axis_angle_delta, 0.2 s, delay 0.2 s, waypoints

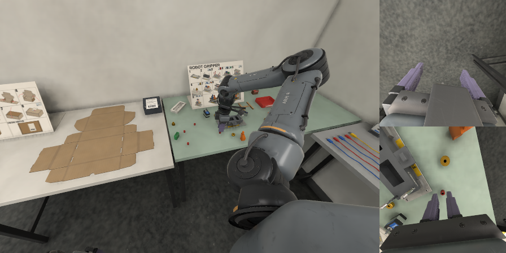R 48 -710 844, 0 0 -100, -9 100 0, 21. L 488 -49 775, 0 0 -100, 0 -100 0, 94. Base. Head -84 44. Camera 169 -82 1447, 8 -72 -69, -99 -10 0

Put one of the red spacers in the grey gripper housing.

right position: 0.0 0.0 -1.9; rotation: -0.41 -0.15 0.90 0.7
left position: 0.0 0.0 0.1
base: 0.0 0.0 0.0
head: 0.4 0.1
